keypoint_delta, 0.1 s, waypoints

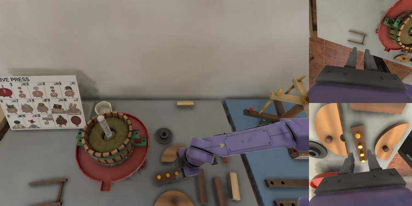R 99 660 161, -24 97 -5, 20 0 -98, 40. L -461 392 145, 0 100 0, 99 0 17, 24. Base. Head 0 52. Camera 754, 0 79 62, 100 0 0

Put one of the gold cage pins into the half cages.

R500519500501500500503500500 L500500500500500501500500500 B500500501 E500499
